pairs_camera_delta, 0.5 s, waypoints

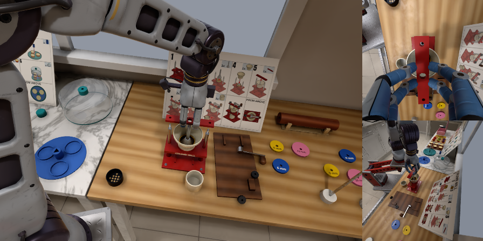R 26 -2 657, -6 67 74, 12 -73 67, 18, tips 18 -17 146, 18 17 146, -18 17 146, -18 -17 146. Base. Camera 708, 7 -66 -75

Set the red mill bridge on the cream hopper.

position x=+1 y=+4 z=+5 rotation rx=+0.0 ry=+0.0 rz=+0.1 grip=-15 thumb thumb_x=+0 thumb_y=+19 thumb_z=-9 index index_x=+0 index_y=-29 index_z=-14 middle middle_x=+0 middle_y=-29 middle_z=-15 ring ring_x=+0 ring_y=+27 ring_z=-14 | base forward=+0 left=+0 turn_left=+0.0
